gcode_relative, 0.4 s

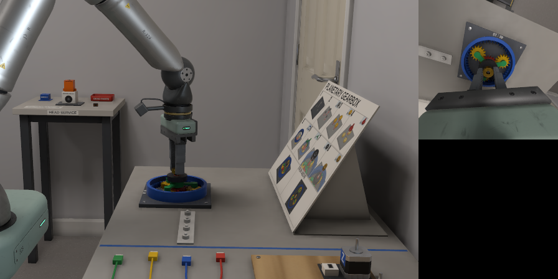R 427 244 73, 0 0 -100, -40 92 0, 23. Base. Camera 480 -973 422, 2 97 -22, 100 -1 2

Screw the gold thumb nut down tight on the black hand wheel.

G91 G1 X-0.1 Y0.5 Z0.8 A0.0 B-0.1 C-46.6 S0.5
